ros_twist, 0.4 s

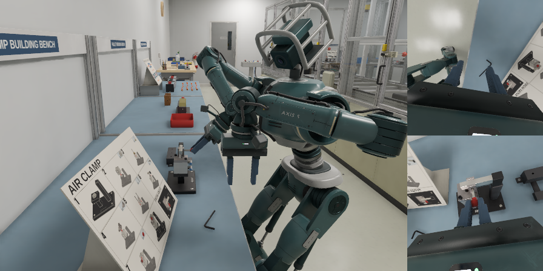R 423 2 142, 69 -15 -71, -21 -98 0, 14. L 382 358 180, 1 0 -100, 98 -21 1, 50. Base. Camera 661 1001 517, -25 -92 -30, -97 26 0

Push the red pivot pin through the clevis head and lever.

right_twist: {linear: {x: 0.018, y: -0.004, z: 0.000}, angular: {x: 0.00, y: 0.00, z: 0.00}}
right_gripper: {position: 0.000}
left_twist: {linear: {x: 0.000, y: 0.000, z: 0.000}, angular: {x: 0.00, y: 0.00, z: 0.00}}
left_gripper: {position: 0.050}
cmd_vel: {linear: {x: 0.000, y: 0.000}, angular: {z: 0.000}}
